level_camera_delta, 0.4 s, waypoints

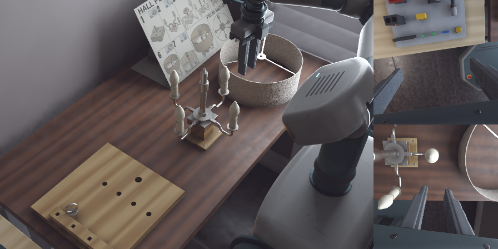R 178 893 1109, 0 100 -1, 71 1 70, 32. L -322 769 315, 0 100 0, 61 0 79, 128. Base. Camera 1127, 0 71 70, 100 0 0

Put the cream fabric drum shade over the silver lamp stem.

R560513619501497500496 L500500500 B500500500
